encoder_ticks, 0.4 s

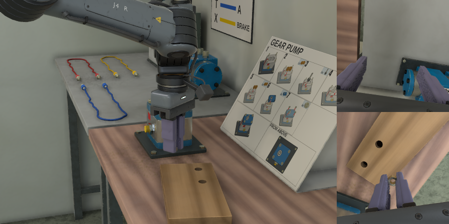R joints -15 32 -12 98 -60 -60 -49, 270 -299 103, 0 0 -100, -79 -61 0, 16. L joints 8 0 6 90 -3 -98 -2, 479 282 214, 0 0 -100, 0 100 0, 94. Torso joints 745. Base. Camera -37 -1259 500, 28 91 -31, 96 -29 0
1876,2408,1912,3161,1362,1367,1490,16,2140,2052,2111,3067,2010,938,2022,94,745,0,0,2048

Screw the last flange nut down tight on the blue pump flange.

2030,2419,1722,3161,1251,1356,1197,0,2140,2052,2112,3065,2010,939,2022,94,746,0,0,2048
